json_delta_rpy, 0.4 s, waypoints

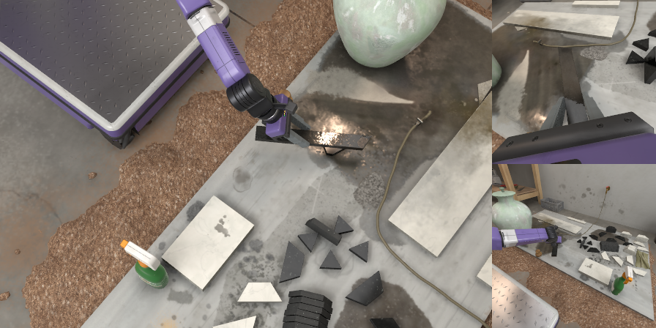R 771 74 130, 53 33 -78, 53 -85 0, 40. Camera 1117 -647 1731, -24 32 -92, 79 61 0

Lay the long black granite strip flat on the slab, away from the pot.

{"arm": {"position": {"x": -20.4, "y": -78.9, "z": -27.3}, "rotation": {"roll": 0.1, "pitch": -0.4, "yaw": -0.8}, "grip": 0.27}}
